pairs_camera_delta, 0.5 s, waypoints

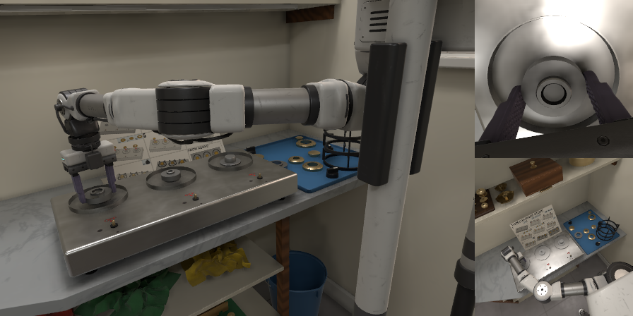R -350 86 819, 6 93 35, 74 -28 61, 65. Base. Camera 1269, -6 -94 -35

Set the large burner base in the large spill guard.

position x=+0 y=+1 z=+0 rotation rx=-0.3 ry=-0.6 rz=-0.1 grip=+11 | base forward=+0 left=+0 turn_left=+0.0
